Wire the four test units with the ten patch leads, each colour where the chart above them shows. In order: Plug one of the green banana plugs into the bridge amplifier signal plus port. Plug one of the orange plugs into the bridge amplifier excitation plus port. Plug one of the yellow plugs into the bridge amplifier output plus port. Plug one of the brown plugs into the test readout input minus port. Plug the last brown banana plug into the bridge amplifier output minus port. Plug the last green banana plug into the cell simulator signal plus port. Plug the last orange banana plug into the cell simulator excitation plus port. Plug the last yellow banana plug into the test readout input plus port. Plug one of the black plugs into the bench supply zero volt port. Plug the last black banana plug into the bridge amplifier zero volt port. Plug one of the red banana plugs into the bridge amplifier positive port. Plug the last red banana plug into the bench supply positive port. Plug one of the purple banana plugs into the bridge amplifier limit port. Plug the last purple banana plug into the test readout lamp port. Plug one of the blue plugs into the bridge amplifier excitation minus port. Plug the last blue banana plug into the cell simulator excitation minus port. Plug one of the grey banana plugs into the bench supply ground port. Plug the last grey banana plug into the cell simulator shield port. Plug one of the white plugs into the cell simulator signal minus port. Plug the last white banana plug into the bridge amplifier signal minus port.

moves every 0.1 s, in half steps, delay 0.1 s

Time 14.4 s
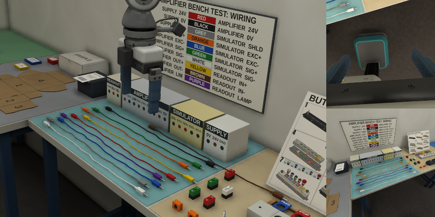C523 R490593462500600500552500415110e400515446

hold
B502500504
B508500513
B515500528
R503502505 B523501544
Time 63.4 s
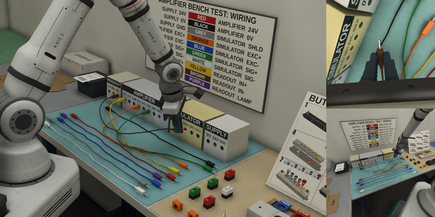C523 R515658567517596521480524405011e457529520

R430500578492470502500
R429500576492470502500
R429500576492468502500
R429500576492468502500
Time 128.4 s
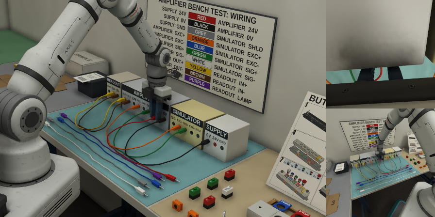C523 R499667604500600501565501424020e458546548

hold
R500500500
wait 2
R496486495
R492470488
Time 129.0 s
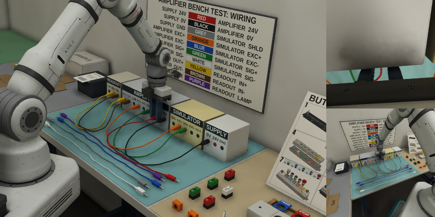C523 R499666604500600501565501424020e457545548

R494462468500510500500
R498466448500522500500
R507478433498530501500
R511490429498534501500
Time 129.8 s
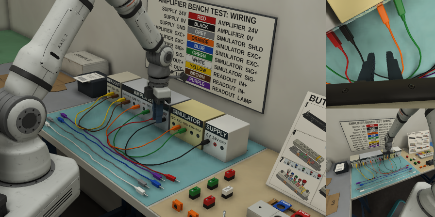C523 R502659577500600501528500404020e456533531

R514500425498536501500
R514500425500536500500
R514500425500536500500
R514500425500536500500
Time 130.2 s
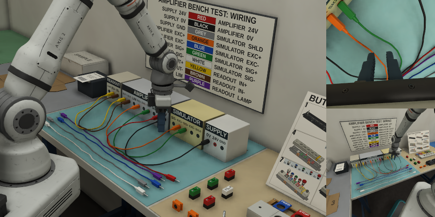C523 R505659561500600500501500400020e457530523

R516500424500536500500
R516500424498536501500
R514500425498536501500
R515504427499536498500
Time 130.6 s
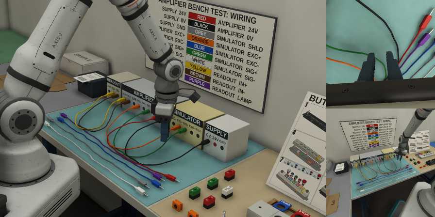C523 R508660544499600500474500403020e458528515

R515508427499536498500
R513514428498536501500
R514522430500536500500
R512528435500534500500
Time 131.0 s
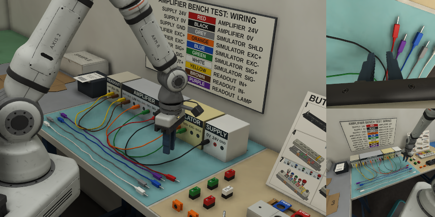C523 R511663528500600500448500414020e461527508

R510526454500524500500
R505522473498514501500
R501512488
hold
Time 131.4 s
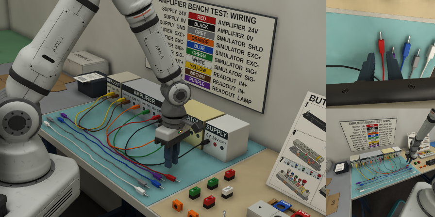C523 R512667521499600500438500422020e465529506

hold
R500500500
R500502500
R500512500
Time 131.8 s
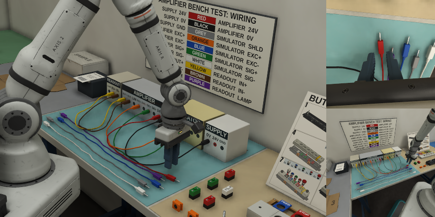C523 R512667521500600500438500421020e465529506

R500524500
R502534499499502498500
R502538499
R500534500
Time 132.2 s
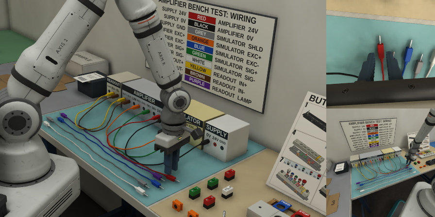C523 R512674521500600499437500422020e470533508

R501526502
R500514500
hold
hold
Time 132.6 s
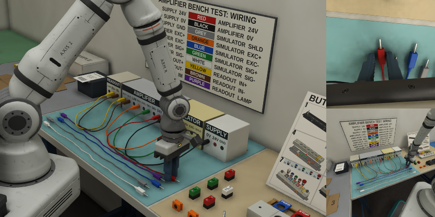C523 R512678521500600500437500422020e473535509

R500500500500500500480
hold
hold
hold
hold
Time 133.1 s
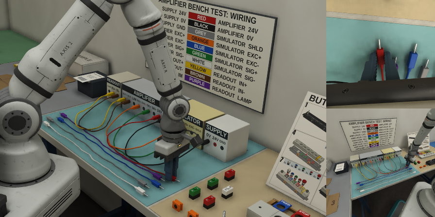C523 R512678521500600500437500422011e473535509

hold
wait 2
R500484500
R500466500500498500500
R498456501500490500500
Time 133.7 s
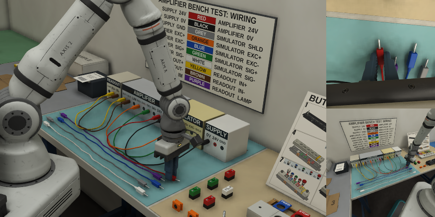C523 R512676521500600500438500422011e470533508

R498454501501480502500
R503454503501470502500
R510458507500466500500
R516464515500464500500
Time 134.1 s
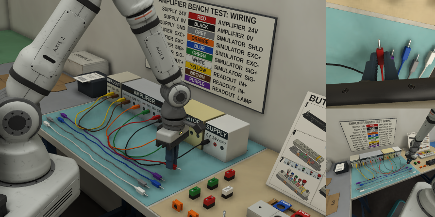C523 R513666522500600500452500412011e464528506

R522472523500464500500
R526480528500464500500
R529488531500462500500
R530494532500462500500
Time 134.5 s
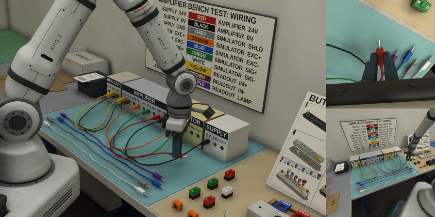C523 R517660526500600500474500403011e463528507

R530496532500464500500
R529498531500464500500
R531500530502464499500
R532502532502464499500
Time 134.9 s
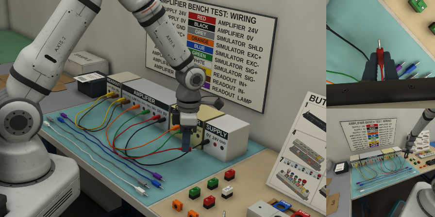C523 R524660533500600500506500400011e467532511

R530502532500464500500
R530504532500462500500
R529508531500462500500
R531510530501464497500
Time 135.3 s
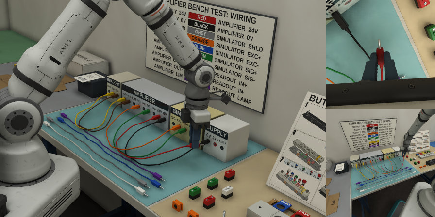C523 R531660540500600500534500406011e471536515

R529514529501464497500
R528520527500464500500
R526524523500466500500
R522524519500476500500
